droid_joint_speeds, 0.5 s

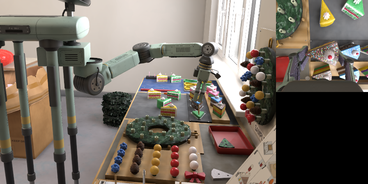R joints -47 107 87 79 70 105 -24, 763 70 119, -17 3 -98, 17 99 0, 83. Torso joints 543. Base. Camera 412 -1306 553, 3 96 -29, 100 -3 1

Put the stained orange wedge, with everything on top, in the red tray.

[0.00, 0.01, -0.01, -0.01, -0.01, 0.01, 0.00, 0.36, 0.000, 0.000, 0.000, 0.000]
